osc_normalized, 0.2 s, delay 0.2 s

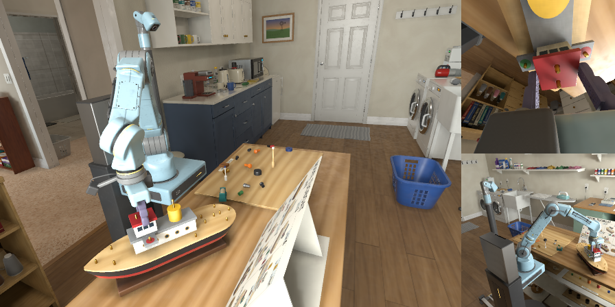R 373 -434 1015, 0 0 -100, 82 -58 0, 53. Base. Camera 840 -836 1390, -40 83 -39, 91 41 -6

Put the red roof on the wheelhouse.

[0.000, 0.000, 0.000, 0.000, 0.000, 0.000, -0.74, 0.000, 0.000, 0.000]
